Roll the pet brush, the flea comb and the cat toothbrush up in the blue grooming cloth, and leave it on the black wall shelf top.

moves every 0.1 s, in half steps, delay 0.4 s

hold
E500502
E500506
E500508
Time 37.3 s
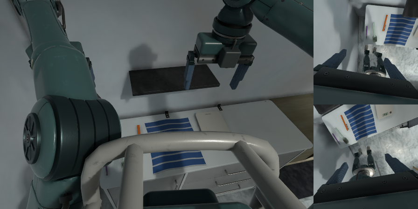C546 R536566333500600500600500505110e585534281 L443579344500600500600500504110e477538278

hold
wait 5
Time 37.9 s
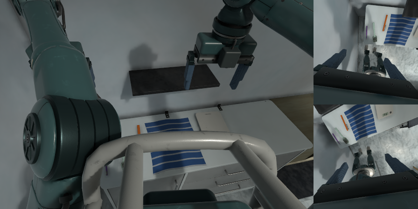C546 R536566333500600500600500505110e585534281 L443579344500600500600500504110e477538278

hold
B500499500
B501496502
B503491504
B505486505
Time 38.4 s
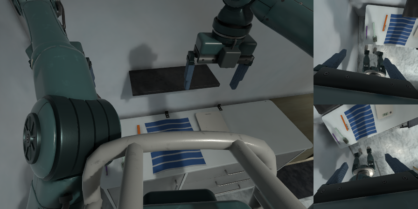C546 R536566333500600500600500505110e585534281 L443579344500600500600500504110e477538278

B506481507
B508476509
B509472510
B510469511
B511467513
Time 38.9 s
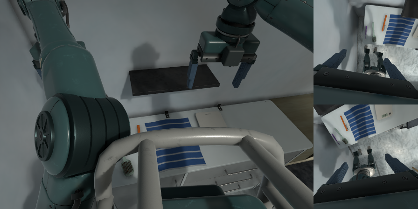C546 R540566336500600500600500507110e590534284 L447579345500600500600500505110e482538280

B512465514
B513464514
B513462514
B512462514
B512463514
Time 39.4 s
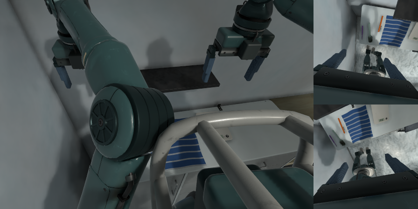C546 R552566343500600500599500511110e604534294 L459579349500600500600500510110e496538285

B512465513
B511467512
B510470511
B509474510
B508477509
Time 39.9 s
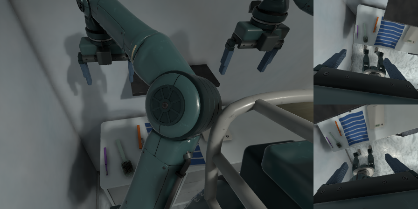C546 R564566352500600500599500516110e617534305 L471579353500600501599500514110e510538291

B506481507
B504486505
B503491504
hold
hold
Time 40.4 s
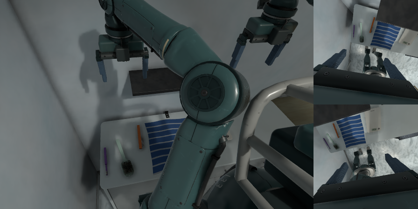C546 R574566361500600500598500520110e631534316 L481579358500600500598500518110e524538298

hold
hold
hold
hold
hold
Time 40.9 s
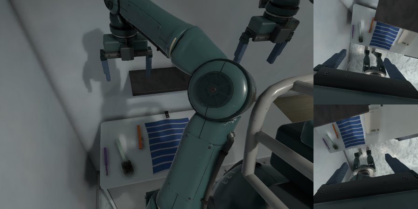C546 R576566362500600500598500520110e633534318 L482579358500600500598500519110e526538299

hold
hold
L495504503502502502500
L486510507503506505500
L477516514503510507500
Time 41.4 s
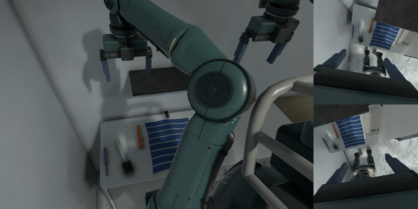C546 R576566362500600500598500520110e633534318 L482579358500600500598500519110e526538299

L465522520504516509500
L454530525507520514500
L443536527507524518500
L435540528506530522500
L427544530505536527500
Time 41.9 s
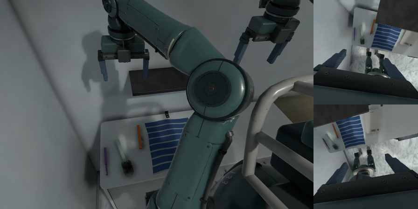C546 R576566362500600500598500520110e633534318 L479582360497600502599503514110e526538300

L418548532504538531500
L412550531501542535500
L407548528498546540500e490522529
L401546525493550545500e490524531
L400544521488552549500e487524532
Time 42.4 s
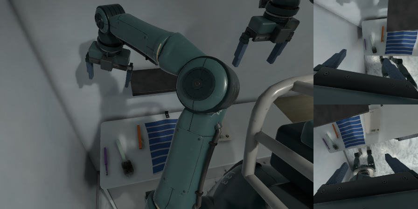C546 R576566362500600500598500520110e633534318 L460593369477596512595525484110e522541306

L400542519482554551500e485524532
L407538516477556554500e485528532
L415532518472558558500e488530530
L425528520470558559500e490532529
L438524522467556561500
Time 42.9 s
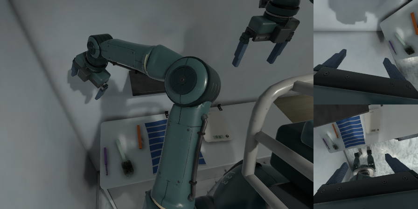C546 R576566362500600500598500520110e633534318 L434606375448582522561555443110e517547314

L452522525463556562500
L468518528463554562500
L480518527463552560500
L491516527464550558500e498534522
L497514524466546556500e494530519
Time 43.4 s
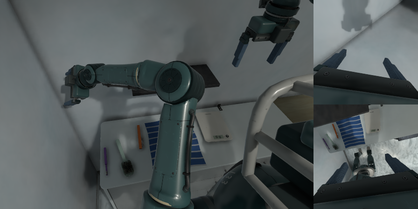C546 R576566362500600500598500520110e633534318 L415613381425555536492547412110e514555321

L502514521469540555500e494530519
L510514520471538553500e494528517
L517514518474534550500e495526513
L520514514477530544500e498524512
L520512512480526539500e498522512
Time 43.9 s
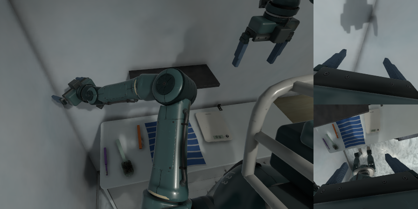C546 R576566362500600500598500520110e632534318 L413617387423529557440499420110e513564327

L519510508483524533500e498518510
L517510506486520528500e496516507
L515508505489514522500e497512505
L511506504493510517500e497508504
L508502502496506509500e500506502
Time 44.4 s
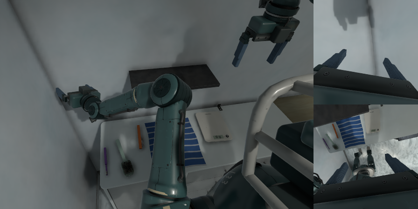C546 R576566362500600500598500520110e632534318 L417620391431514571430461440110e512569330

L504502501499502504500e502502500
hold
L500500500
hold
hold
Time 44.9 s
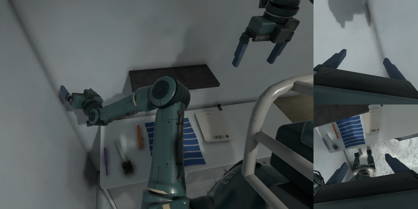C546 R576566362500600500598500520110e633534318 L420622392437509577432446451110e512572331

L498500500500500502500
L494498499497502505500
L487496495493504513500
L477492491489506524500
L471490490485510534500
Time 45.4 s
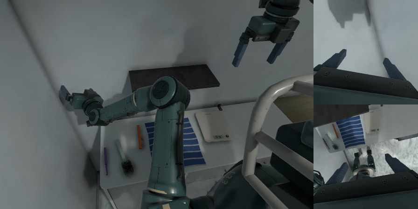C546 R576566362500600500598500520110e633534318 L420622391437508577432445451110e512572331

L469490490480512541500e489546516
L471490490476516546500e491554516
L477490491471520553500e487562516
L483492493466524558500e485566513
L495500497459530563500e485574511
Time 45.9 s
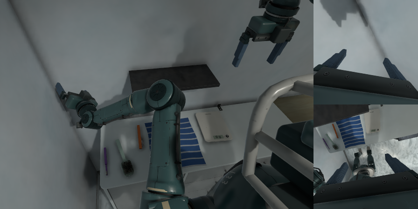C546 R576566362500600500598500520110e633534318 L415620390441503580442428460110e510576333

L506510499454534564500e480582508
L520522502452540564500e485584503
L532534502449544563500e482582498
L542548502445548560500e485586493
L549560498444548554500e486582489
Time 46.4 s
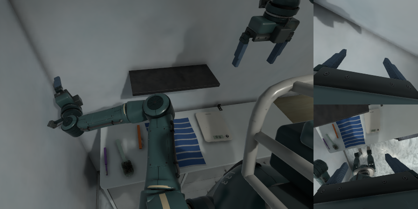C546 R576566362500600500598500520110e632534318 L411619388459504591484401497110e506593337

L553570490445550550500e491580484
L556574485446552544500e492578480
L557578479445550538500e492572478
L555576472449546532500e495564476
L551570469452542525500e495556476
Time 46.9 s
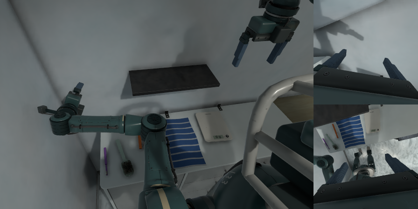C546 R576566362500600500598500520110e633534318 L421631388489536593545419537110e502616336

L545564468457538520500e496550477
L537552471464532515500e496540479
L528542473471526511500e497532483
L520530480480518508500e498522487
L513518488489510504500
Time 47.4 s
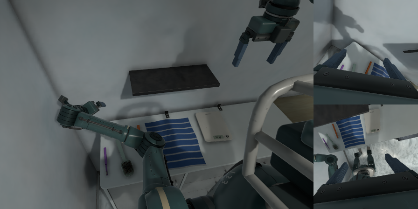C546 R576566362500600500598500520110e633534318 L437652380508577563584461537110e501637329

L505506495496504501500
L502502498
hold
hold
hold
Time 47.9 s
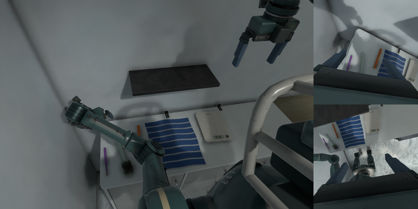C546 R576566362500600500598500520110e633534318 L441659376510587549592473529110e501642326

L498498502
L489494502502498502500e489506496
L477490502503496507500e478516489
L467484502504496511500e467522481
L463478503503496515500e456526475
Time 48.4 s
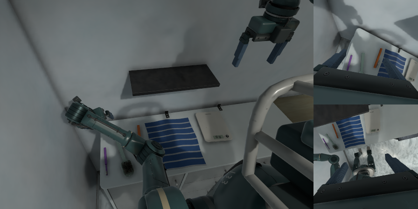C546 R576566362500600500598500520110e633534318 L442659376511587549592472529110e501642326

L462478505503496517500e447530467
L466482505503496517500e441534460
L474488505501500516500e435534450
L487502504497504516500e428534441
L502520502491508513500e426530432
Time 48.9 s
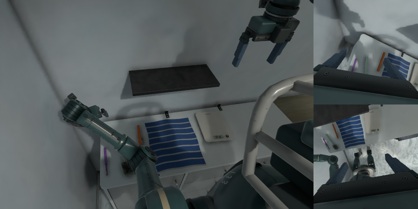C546 R576566362500600500598500520110e633534318 L433655377499586551593482532110e491648321

L515540495486510507500e427526426
L526560485481510504500e430518423
L534582472476510499500e433512419
L537596457470510496500e436504422
L534602442467508493500e443498427
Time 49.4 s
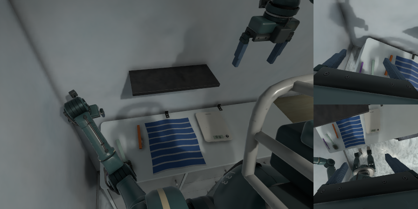C546 R576566362500600500598500520110e633534318 L431657377490588546596496529110e472656305

L530600431467504491500e450492433
L527592426467500491500e457488440
L521578427471498492500e465486452
L515562436475498493500e475488462
L510544451480498496500e483490474
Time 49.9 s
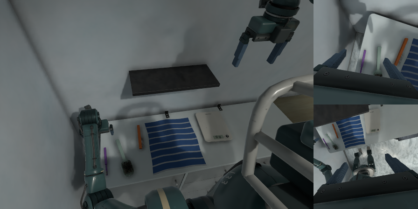C546 R576566362500600500598500520110e633534318 L439679367495597524597500523110e459657288

L506524471488500498500e491494486
L502508488496500499500e495498495
L500500498
hold
hold
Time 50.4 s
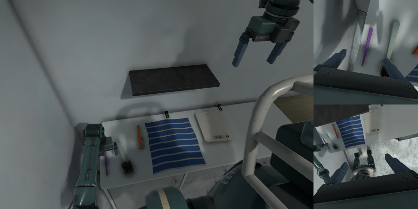C546 R576566362500600500598500520110e632534318 L444697350500600501597500524110e450654276

hold
E500502
E500517
E500542
E500564
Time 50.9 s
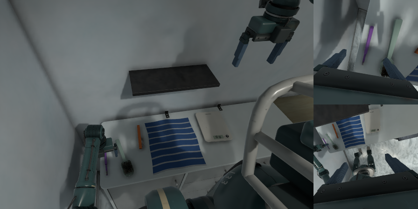C546 R576566362500600500598500520110e632534318 L444697350500600500597500524110e450654275

E500568
E500550
hold
hold
hold
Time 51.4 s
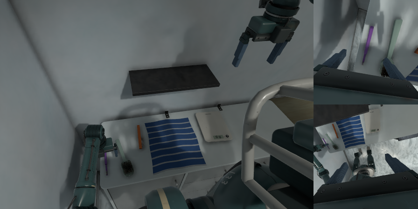C546 R576566362500600500598500520110e632534318 L444697350500600500597500524110e450654275

hold
hold
hold
L500504500500500500460
L500508502500500500460
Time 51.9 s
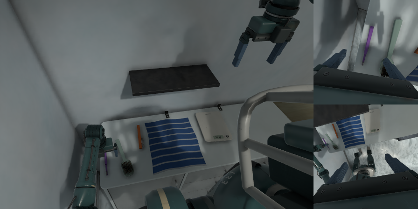C546 R576566362500600500598500520110e632534318 L444697350500600500597500524110e450654275

L499516504500500500460
L499522504
L499526504
L501526504
L501526506500498500460
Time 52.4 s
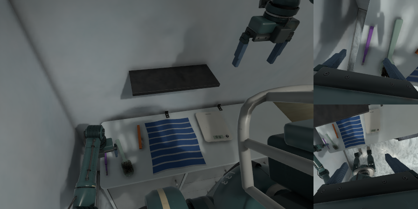C546 R576566362500600500598500520110e632534318 L444699350500600500597500524110e450654276

L499526506500498500460
L499526506500500500460
L499526504500500500460
L500526502500500500463
L500522500
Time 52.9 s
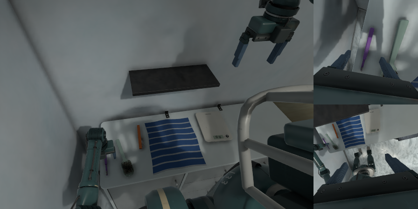C546 R576566362500600500598500520110e632534318 L444705351500600500597500525081e452655276

L500514500
L495514497
hold
hold
hold
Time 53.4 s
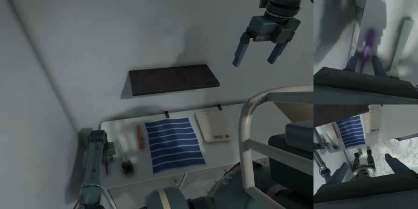C546 R576566361500600500598500520110e632534318 L445710352501600501597499525037e453657277

L493508496498498502469
L493502496
L495500497
hold
hold
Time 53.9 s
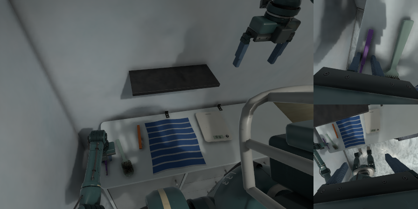C546 R576566361500600500598500520110e632535318 L445710352501600500597499525027e453657277

L498498500500500500500
L498488500
L500476500
L502456500
L507442504500496500500
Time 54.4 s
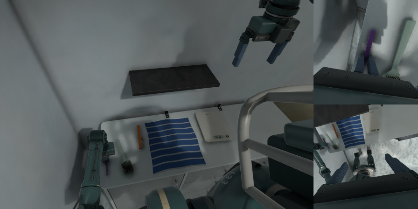C546 R576566362500600500598500520110e632535318 L444710352500600500597500525011e453657277

L525444509500486500500
L546460515500476500500
L573482523500462500500
L594498531500452500500
L605506535500446500500
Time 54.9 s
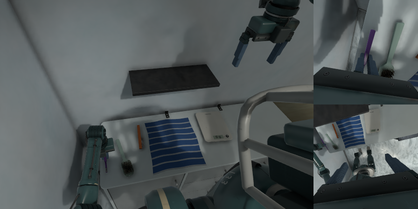C546 R576566362500600500598500520110e632534318 L445700352500600500596500528011e451655277

L605510533500444500500
L607510534500444500500
L607510534502444500500
L607510534502444500500
L605510533500444500500
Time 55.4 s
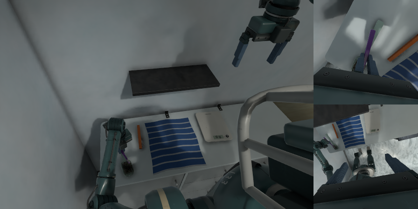C546 R576566362500600500598500520110e632534318 L470697360500600500574500567011e466662288

L605508535500444500500
L607508536502444500500
L607510534502444500500
L604510533500446500500
L592508531500452500500
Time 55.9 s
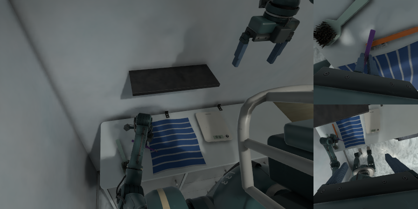C546 R576566362500600500598500520110e632534318 L496700368500600499536500593011e483667296

L573504523502462500500
L542504513502476500500
L517502506
L504500503500498498500
hold
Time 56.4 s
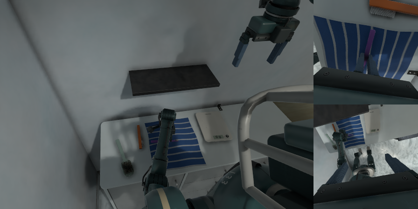C546 R576566362500600500598500520110e632534318 L522702377500600499490501599011e506665305

L500500500
hold
L500504500
L500518498e493500496
L500534498e493504495
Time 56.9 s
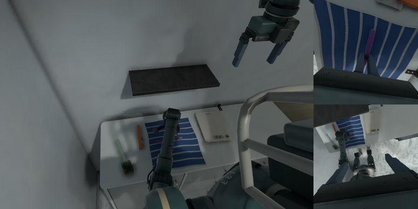C546 R576566362500600500598500520110e632534318 L526702378501600500482500598011e511664306

L498534498
L500526498
L500514500
L500506500500498502510
hold
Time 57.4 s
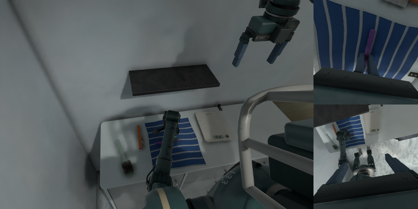C546 R576566362500600500598500520110e633534318 L526707378501600500482500598011e510664306

L500498500500500500500
hold
hold
hold
L500490500
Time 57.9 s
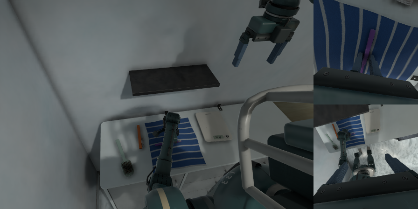C546 R576566362500600500598500520110e632534318 L526709378500600500481500598021e510665305

L500476500
L500456502500502500500
L495444503500506500520
L483450505502518502500
L468466508503534505500
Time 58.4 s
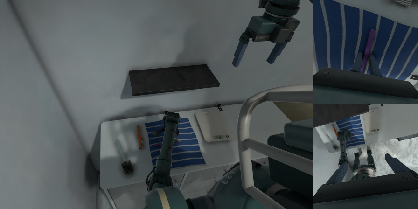C546 R576566362500600500598500520110e632534318 L526708378500600500482500598021e510665305

L457486512503548505500
L448496514503558507500
L444502515505562507500
L446502516505560507500
L446502516505560507500
